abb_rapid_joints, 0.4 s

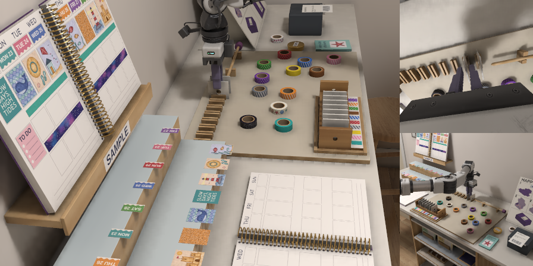R joints 32 84 -91 67 -94 86 -154, 876 21 62, 0 0 -100, 17 -99 0, 16. Torso joints 647. Camera 442 1105 647, 35 -77 -53, -93 -37 -8
MoveAbsJ [31.8,84.4,-91.5,66.9,-94.4,86.4,-154.3], vmax, fine, tool0;
g_MoveTo 15.5;
Set_torso [646.7];

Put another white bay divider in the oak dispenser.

MoveAbsJ [31.9,84.2,-91.6,67.0,-94.5,86.2,-154.3], vmax, fine, tool0;
g_MoveTo 0.0;
